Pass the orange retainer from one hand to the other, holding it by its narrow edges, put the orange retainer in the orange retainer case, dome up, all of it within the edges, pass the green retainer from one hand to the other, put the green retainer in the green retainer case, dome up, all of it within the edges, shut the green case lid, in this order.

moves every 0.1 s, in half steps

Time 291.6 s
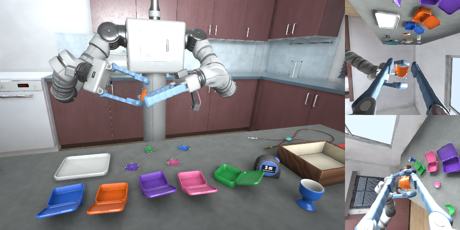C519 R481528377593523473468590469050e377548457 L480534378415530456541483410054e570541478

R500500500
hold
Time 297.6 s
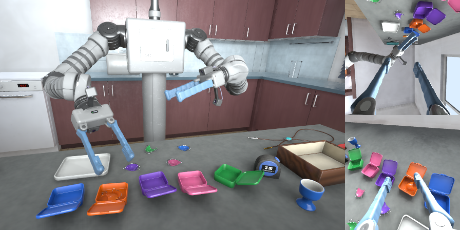C519 R467568349556564448433499426068e376535445 L501532388415530456541483410070e586540490

R517500553500452500500
R518508555500452500500
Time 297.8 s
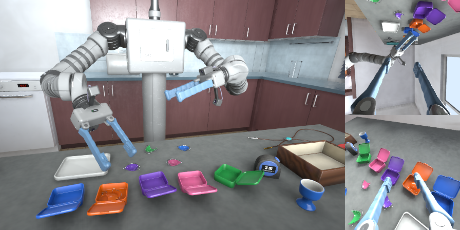C519 R469568352561564454441499420068e374534445 L501532388415530456541483410070e586540490

R516510556500452500500
R517510558502452501500
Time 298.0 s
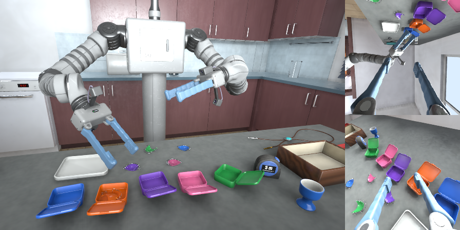C519 R470569358568565465455499411068e373533445 L501532388415530456541483410070e586540490

R517510558502450501500
R517508558501450502500
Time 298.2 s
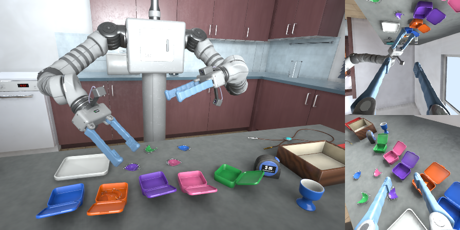C519 R472570363572565475468499405068e372531444 L501532388415530456541483410070e586540490

R516510556500452500500
R516510556500452500500
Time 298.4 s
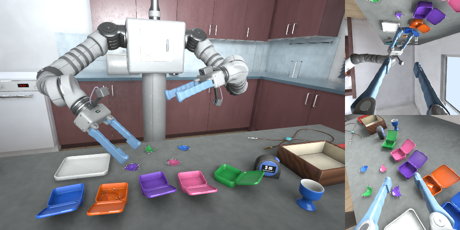C519 R473571367574565485481499402068e373530443 L501532388415530456541483410070e586540490

R516510556502452499500
R517510558500452500500
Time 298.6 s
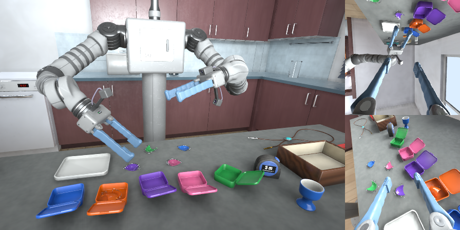C519 R474571372576565495494499400068e374529442 L501532388415530456541483410070e586540490

R515508558500452500500
R515510558501452502500
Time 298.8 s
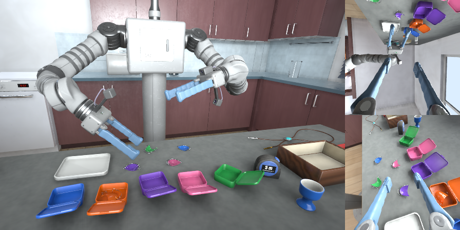C519 R475572376576565503504499400068e375529440 L501532388415530456541483410070e586540490

R514508556501452502500
R514510556501452502500
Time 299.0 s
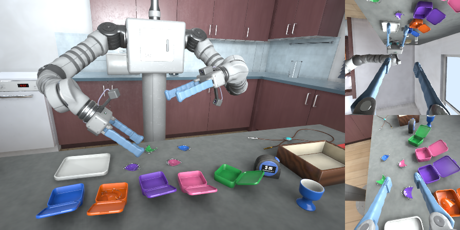C519 R477573380574566513518499402068e377527438 L501532388415530456541483410070e586540490

R512510557501452502500
R512510557500452500500
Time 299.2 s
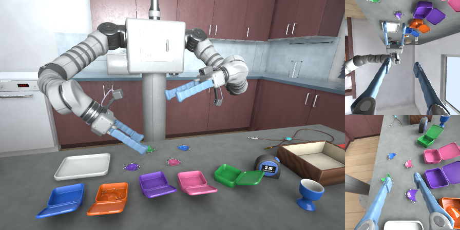C519 R478574386571566525534499406068e380526436 L501532388415530456541483410070e586540490

R514510556501452502500
R512510555501452502500
